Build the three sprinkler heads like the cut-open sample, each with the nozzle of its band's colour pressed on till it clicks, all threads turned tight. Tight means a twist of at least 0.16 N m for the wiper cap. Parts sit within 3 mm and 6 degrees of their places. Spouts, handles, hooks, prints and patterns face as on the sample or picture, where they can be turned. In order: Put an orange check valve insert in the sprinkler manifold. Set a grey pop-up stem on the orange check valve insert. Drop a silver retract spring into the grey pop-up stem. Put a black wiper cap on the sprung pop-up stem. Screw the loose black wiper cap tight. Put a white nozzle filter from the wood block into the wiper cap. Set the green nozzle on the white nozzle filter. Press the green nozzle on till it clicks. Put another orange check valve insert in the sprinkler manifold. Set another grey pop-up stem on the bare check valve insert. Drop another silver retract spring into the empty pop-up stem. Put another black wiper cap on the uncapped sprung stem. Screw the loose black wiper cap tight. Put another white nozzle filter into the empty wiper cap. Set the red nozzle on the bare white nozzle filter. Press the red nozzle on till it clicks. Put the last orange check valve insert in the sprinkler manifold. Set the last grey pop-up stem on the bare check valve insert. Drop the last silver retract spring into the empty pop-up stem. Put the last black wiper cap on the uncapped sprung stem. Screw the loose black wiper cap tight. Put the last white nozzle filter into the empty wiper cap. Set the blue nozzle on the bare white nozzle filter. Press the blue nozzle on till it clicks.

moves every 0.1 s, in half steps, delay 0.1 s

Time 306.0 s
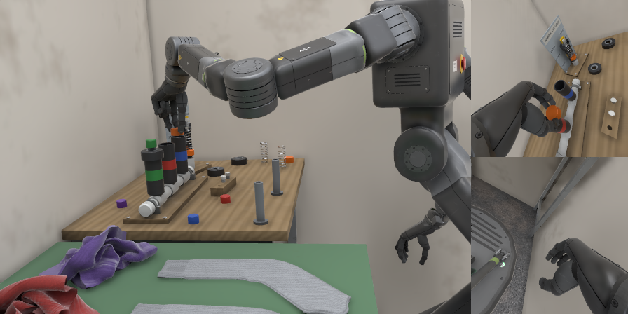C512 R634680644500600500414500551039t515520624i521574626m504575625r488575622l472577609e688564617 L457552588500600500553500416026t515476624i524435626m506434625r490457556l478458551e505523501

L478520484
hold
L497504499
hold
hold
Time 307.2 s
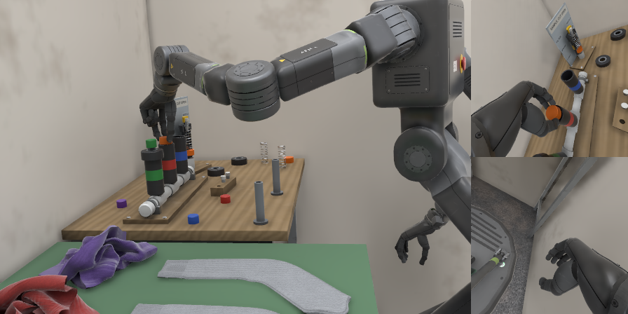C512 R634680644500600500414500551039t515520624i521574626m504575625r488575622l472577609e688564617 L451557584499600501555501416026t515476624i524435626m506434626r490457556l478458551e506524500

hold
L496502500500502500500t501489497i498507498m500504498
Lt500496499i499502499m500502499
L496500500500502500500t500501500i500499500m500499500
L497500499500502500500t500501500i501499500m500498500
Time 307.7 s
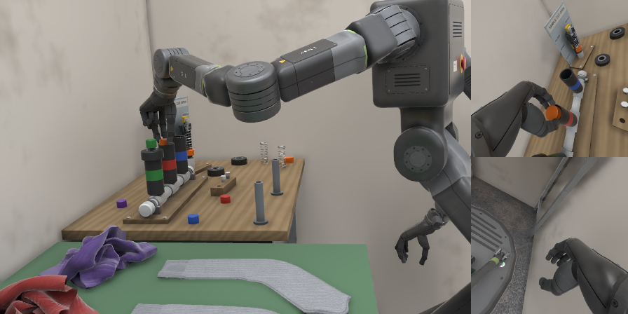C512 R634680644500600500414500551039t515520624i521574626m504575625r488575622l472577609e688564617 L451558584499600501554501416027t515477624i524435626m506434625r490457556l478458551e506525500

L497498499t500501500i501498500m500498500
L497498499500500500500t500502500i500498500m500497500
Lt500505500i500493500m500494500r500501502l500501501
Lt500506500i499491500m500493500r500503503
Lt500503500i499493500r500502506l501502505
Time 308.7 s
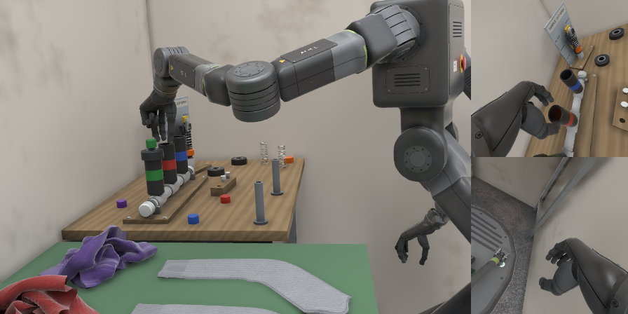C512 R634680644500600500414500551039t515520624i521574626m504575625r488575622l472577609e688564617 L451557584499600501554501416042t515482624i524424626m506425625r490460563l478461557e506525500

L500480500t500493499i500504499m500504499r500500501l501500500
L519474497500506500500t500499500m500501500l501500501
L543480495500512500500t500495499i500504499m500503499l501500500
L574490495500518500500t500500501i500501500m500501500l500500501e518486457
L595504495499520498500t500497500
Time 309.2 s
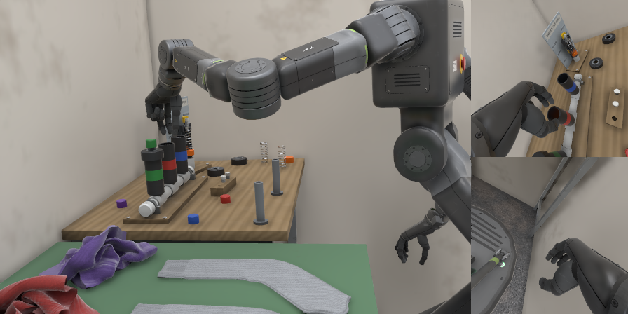C512 R634680644500600500414500551039t515520624i521574626m504575625r488575622l472577609e688564617 L457553583498600501549501413031t515476624i524430625m506429625r490460566l479461559e506523498

L607512493499524498500t500492499i500503500m500504500r500500498l500499498
L607520493499524498500t500501500i500500501m500501501r500500501l500499500
L607522493501524497500i500499500r500500501l500500501
L605524494501524497500
L605526494499526498500
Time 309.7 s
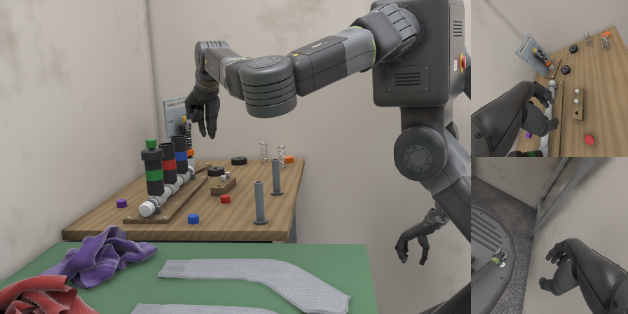C512 R634680644500600500414500551039t515520624i521574626m504575625r488575622l472577609e688564617 L483556582499600501532501405030t515475624i524430625m506430626r490460566l479461560e512522487

L605528494499526498500
L605530494499524498500
L603532493499524498500
L596534494499522498500
L583534495501520497500
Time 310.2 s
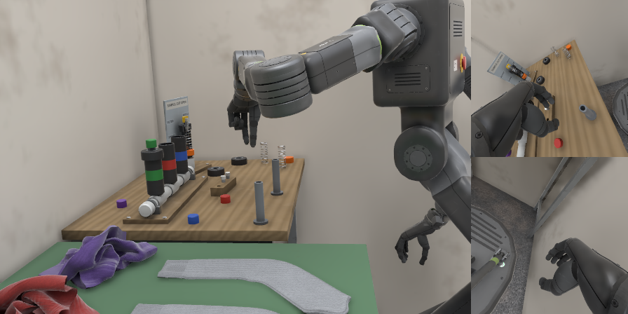C512 R634680644500600500414500551039t515520624i521574626m504575625r488575622l472577609e688564617 L509563580499600500511500401031t515476624i524429625m506430626r490460566l479461560e517521480

L563532496501516497500
L541528496499512498500
L520520499500508500500
hold
hold
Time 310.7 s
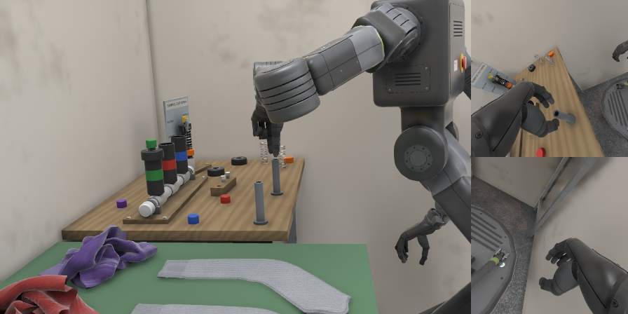C512 R634680644500600500414500551039t515520624i521574626m504575625r488575622l472577609e688564617 L522570580500600500501500400032t515476624i524429625m506430626r490460566l479461560e520523478

hold
hold
L496512500499502498500t500497500i500502500m500504499
L496526500499504498500t500495500i500504500m500506499
L496534500t500495500
L497530499t500495500i500504500m500504500
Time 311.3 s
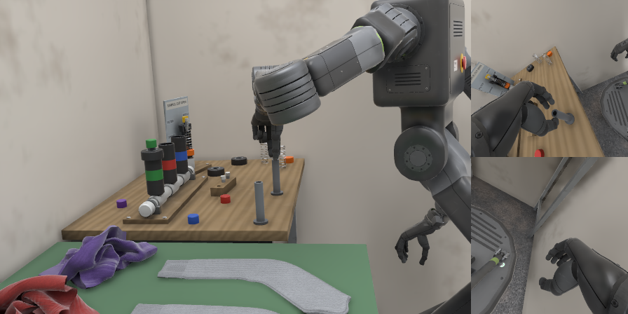C512 R634680644500600500414500551039t515520624i521574626m504575625r488575622l472577609e688564617 L522573580500600500499500400025t515473624i524432625m506435625r490460566l479461560e520524478

L497518499t500496500i500504500m500504500
L498510501500498500500t500496500i500504500m500504500
Lt500496500i500504500m500504500
L497502499500498500500t500496500i500504500m500504500
L497500499500498500500t499500500i500504500m500504500
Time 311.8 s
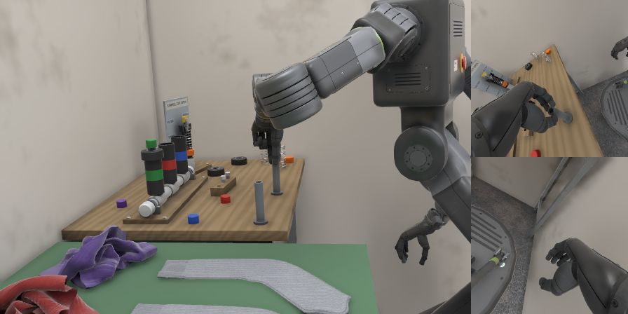C512 R634680644500600500414500551039t515520624i521574626m504575625r488575622l472577609e688564617 L522576580500600500500500400014t515468625i524438625m506440625r490460566l479461560e520526479

L497498499t500498499i500499500m501500500
L497488499t501492498i500501500m500502499r500500499l500500499
L495476498t501485496i499503499m500504498r500500497l501500497
L482462500500494500500t501485495i499507498m499507497
L465454503500490500500t501487496r500500497l501499497
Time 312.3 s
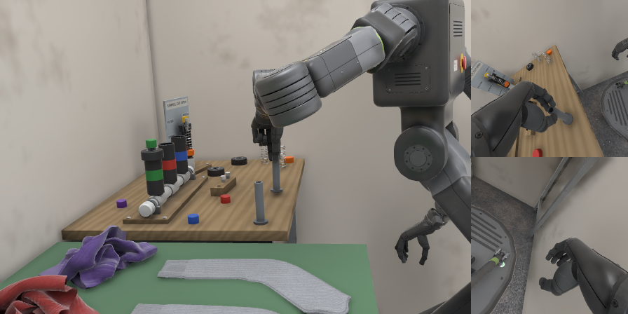C512 R634680644500600500414500551039t515520624i521574626m504575625r488575622l472577609e688564617 L521573580500600500501500400011t515465624i524438626m506441625r490460564l479461558e520525478

L440442502500484500500t501487496i499509497m500508497r500500497l501500497
L422436503500480500500i498509497r500500497l500500498e485472506
L412432504500478500500r500500497l500500498
L407434504500478500500
L407438504500480500500m500506497r500499497l500499498
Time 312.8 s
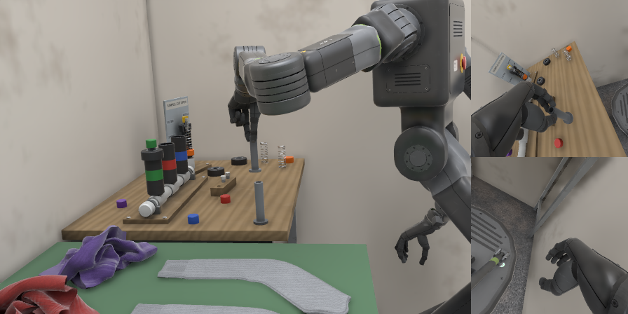C512 R634680644500600500414500551039t515520624i521574626m504575625r488575622l472577609e688564617 L506558581500600500516500401010t515465624i524438625m506442625r490460560l479460554e517520480

L403440504500478500500
L403444504500478500500
L401444505500478500500r499499498l500499498
L401446505500480500500
L398448504500478500500
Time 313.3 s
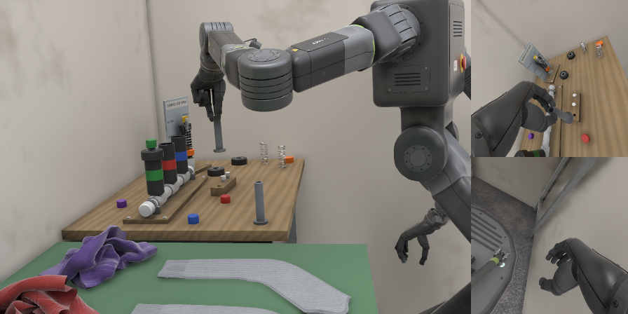C512 R634680644500600500414500551039t515520624i521574626m504575625r488575622l472577609e688564617 L483544582500600500533500406010t516465624i524438625m506442625r490458557l478459552e511519487

L398452504500478500500r500498499
L398458504501478502500
L401470505501480502500
L407482504501482502500
L429502503498486501500
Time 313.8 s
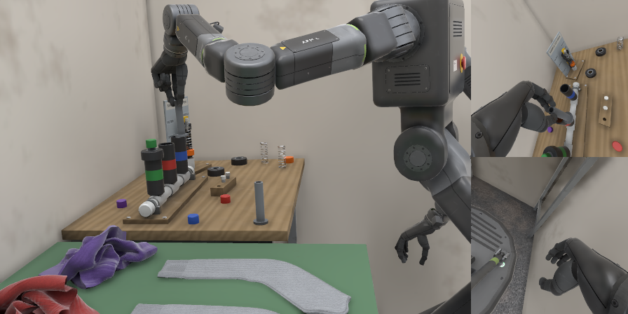C512 R634680644500600500414500551039t515520624i521574626m504575625r488575622l472577609e688564617 L459534583501600500549500413010t516465624i524438625m506442625r490457556l478459551e505516499

L455518501498490501500
L479520500
L491510500501496502500
hold
hold
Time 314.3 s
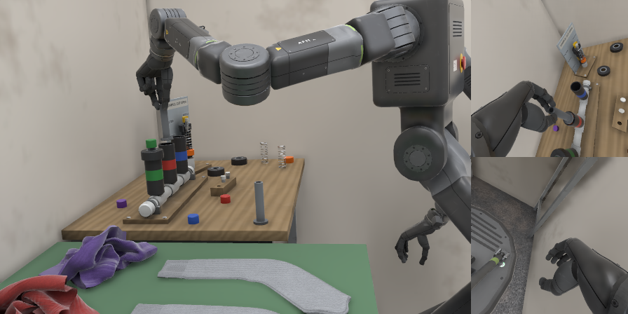C512 R634680644500600500414500551039t515520624i521574626m504575625r488575622l472577609e688564617 L451536583500600500555500416010t516465624i524438625m506442625r490457556l478459551e503517504

L497502499
hold
hold
L497502499
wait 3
L495508496504500503500
L496512493507500505500
L496518493
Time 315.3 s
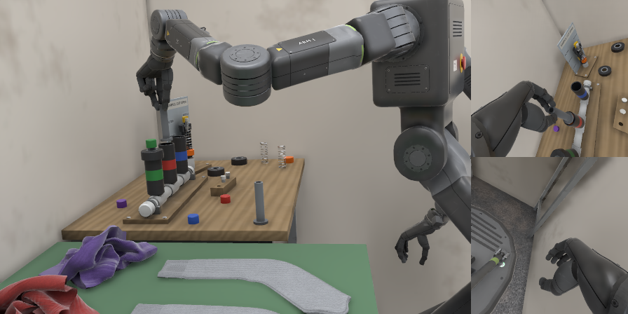C512 R634680644500600500414500551039t515520624i521574626m504575625r488575622l472577609e688564617 L451537583499600501555502417010t516465624i524438625m506442625r490457556l478459551e503517503

L498522496
L498540501e507506487
L496556502
L496570500
L496574497
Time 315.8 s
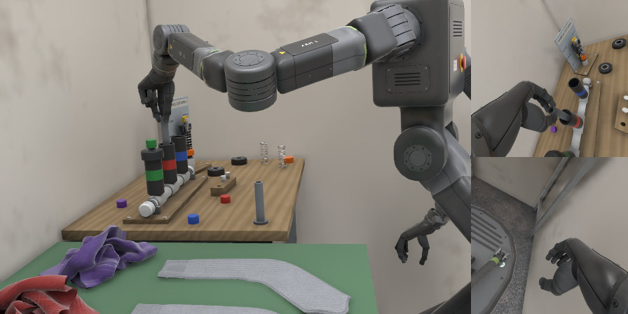C512 R634680644500600500414500551039t515520624i521574626m504575625r488575622l472577609e688564617 L451546583497600503555504416010t516465624i524438625m506442625r490457556l478459551e505519499

L496566497
L496550497
L497528499
hold
hold
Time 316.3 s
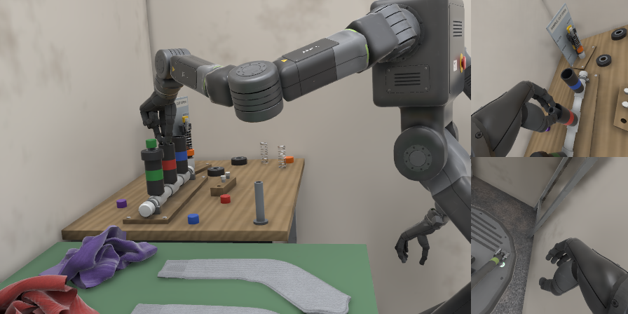C512 R634680644500600500414500551039t515520624i521574626m504575625r488575622l472577609e688564617 L451558583497600503555504417010t516465624i524438625m506442625r490457556l478459551e507524498

hold
L497502499500502500500t501493498i499504499m500503499
Lt500499500i500501500m500501500
L496500500500502500500t500501500i500499500m500499500
L496500500500502500500t500501500i500498500m500498500
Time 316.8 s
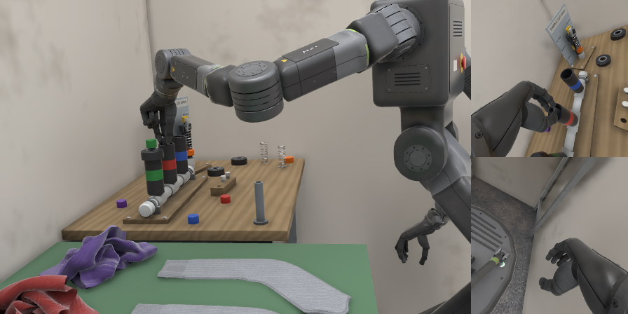C512 R634680644500600500414500551039t515520624i521574626m504575625r488575622l472577609e688564617 L451558583497600503554504416012t516467625i524438626m507442625r490457556l478459551e507525498

Lt500502500i500498500m500497500
L497498499500500500500t500502500i500497500m500497500
L497490499500498500500t500508500i500492500m500491500r500502503l500500502
L497480499500496500500t500512500i500489500m500488500r500501503l500501503
L497472499i500493500r500502506l501502506
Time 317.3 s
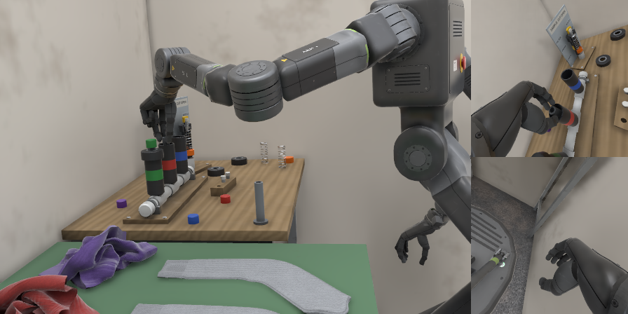C512 R634680644500600500414500551039t515520624i521574626m504575625r488575622l472577609e688564617 L451556583497600503554504416024t516472625i524431626m507434625r490458557l478459552e507524498

L499468503m500494500r500501503
L516480517499502498500l500500503
L538500537499506498500r500500502l500500502
L561514556499510498500
L575520569500512500500r500500502
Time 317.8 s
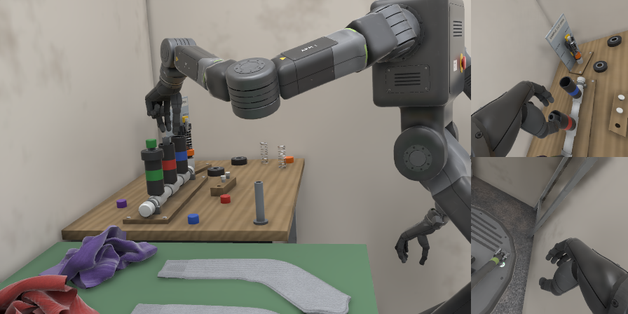C512 R634680644500600500414500551039t515520624i521574626m504575625r488575622l472577609e688564617 L456552587497600503553504415039t515480625i524426626m507426625r490459562l478460558e506523499

L582520574499512498500r500500502l501500501
L583522576499512498500r500500502e490512537
L583520576499512498500l500500501
L583522576500512500500r500501501
L583522576499512498500r500501501
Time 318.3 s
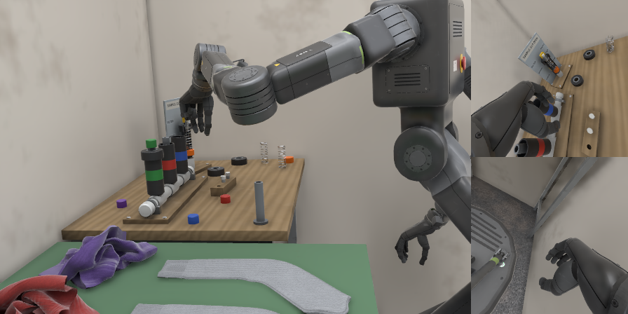C512 R634680644500600500414500551039t515520624i521574626m504575625r488575622l472577609e688564617 L477557605498600502544503410039t515480625i524426626m507426625r490459565l479461559e504527507

L582522574499512498500
L583522576499512498500
L583524576499512498500
L583524576499512498500
L582524574500512500500
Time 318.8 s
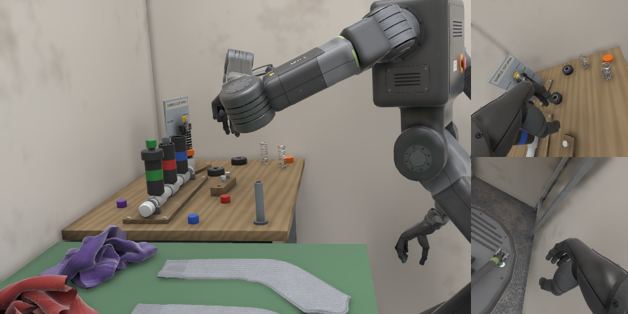C512 R634680644500600500414500551039t515520624i521574626m504575625r488575622l472577609e688564617 L498562624499600501535501406039t515480625i524426626m507426625r490460566l478461559e503533523

L582522574500512500500
L582524574500512500500
L580526575499512498500e516514582
L580528573499512498500
L575526569499512498500
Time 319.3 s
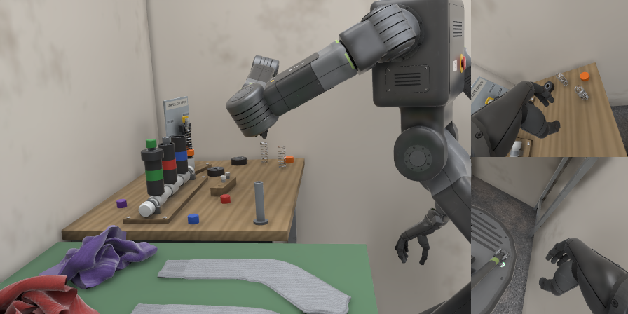C512 R634680644500600500414500551039t515520624i521574626m504575625r488575622l472577609e688564617 L518568642500600500525500403039t515480625i524426626m507426625r490460566l478461559e506539542

L569528563500510500500
L555528548500508500500
L536526533500506500500
L516516517
hold
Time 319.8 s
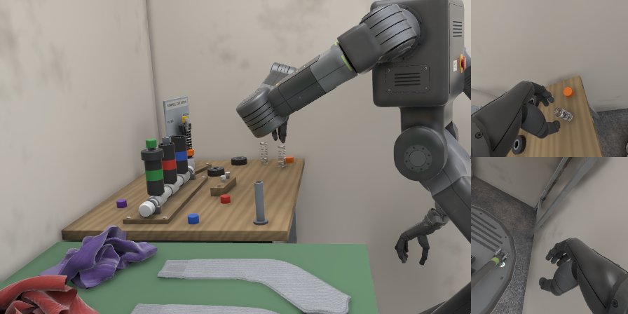C512 R634680644500600500414500551039t515520624i521574626m504575625r488575622l472577609e688564617 L532575655500600499518499402039t516480625i524426626m507426625r490460566l478461559e512542557

L500500500502500499500
hold
L497500499
L496508500500502500500t499494500i500506500m500505500
L497520499500504500500
